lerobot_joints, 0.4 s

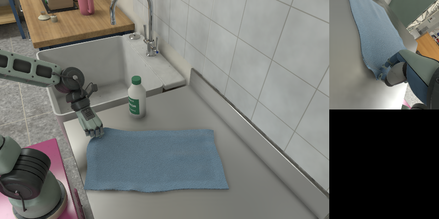R joints 27 -27 40 145 -24 56 100, 518 -54 13, 0 1 -100, 25 -97 -1, 0, tips 15 34 103, 16 48 104, 5 38 53, -8 36 48, -18 35 43. Camera 420 -725 719, 36 65 -67, 89 -46 3
{"j1.pos": 26.7, "j2.pos": -27.1, "j3.pos": 40.1, "j4.pos": 145.4, "j5.pos": -24.0, "j6.pos": 55.6, "j7.pos": 99.8, "grip.pos": 0, "thumb_x.pos": 14.7, "thumb_y.pos": 33.6, "thumb_z.pos": 102.6, "index_x.pos": 16.3, "index_y.pos": 48.0, "index_z.pos": 103.9, "middle_x.pos": 5.5, "middle_y.pos": 37.8, "middle_z.pos": 53.1, "ring_x.pos": -8.1, "ring_y.pos": 35.6, "ring_z.pos": 47.5, "little_x.pos": -18.2, "little_y.pos": 35.3, "little_z.pos": 43.0}

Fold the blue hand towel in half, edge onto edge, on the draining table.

{"j1.pos": 26.8, "j2.pos": -26.9, "j3.pos": 40.3, "j4.pos": 145.5, "j5.pos": -24.0, "j6.pos": 55.3, "j7.pos": 100.0, "grip.pos": 0, "thumb_x.pos": 15.0, "thumb_y.pos": 49.1, "thumb_z.pos": 95.9, "index_x.pos": 16.6, "index_y.pos": 32.9, "index_z.pos": 97.5, "middle_x.pos": 5.5, "middle_y.pos": 37.9, "middle_z.pos": 53.5, "ring_x.pos": -9.0, "ring_y.pos": 36.3, "ring_z.pos": 46.9, "little_x.pos": -17.8, "little_y.pos": 34.5, "little_z.pos": 43.5}
